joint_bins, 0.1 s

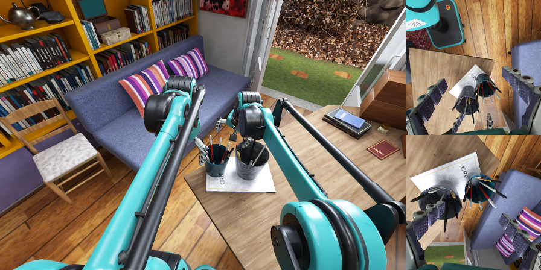R joints -39 39 102 4 73 35, 579 299 1095, 17 24 -96, -8 97 22, 116. L joints 27 -14 96 0 90 -27, 344 343 1187, 0 0 -100, 0 100 0, 116. Torso joints 191. Camera 49 62 1701, 56 41 -72, 59 -81 0

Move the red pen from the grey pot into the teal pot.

128 128 128 128 128 128 255 128 128 128 128 128 128 255 128
